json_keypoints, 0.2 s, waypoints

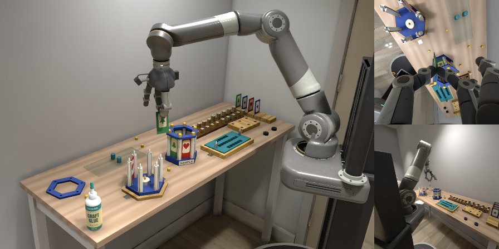R 626 97 251, 1 -10 -99, 66 -75 8, 0, tips 0 -12 176, 30 95 176, 0 8 178, -30 95 176. Base. Camera 173 1352 788, 25 -88 -40, -96 -29 4
{"arm": {"points": [624.5, 109.0, 370.7, 619.0, 104.5, 250.5, 632.2, 89.5, 252.1], "thumb": [0.0, -12.3, 175.6], "index": [30.3, 95.4, 175.7], "middle": [0.0, 7.8, 178.1], "ring": [-30.3, 94.6, 176.4]}, "base": [0.0, 0.0, 0.000]}

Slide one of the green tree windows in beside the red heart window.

{"arm": {"points": [644.7, 158.9, 366.6, 639.1, 154.6, 246.4, 651.7, 139.1, 248.0], "thumb": [0.0, -5.7, 172.8], "index": [30.3, 95.5, 175.7], "middle": [0.0, -3.9, 173.2], "ring": [-30.3, 94.5, 176.4]}, "base": [0.2, 0.0, 0.000]}
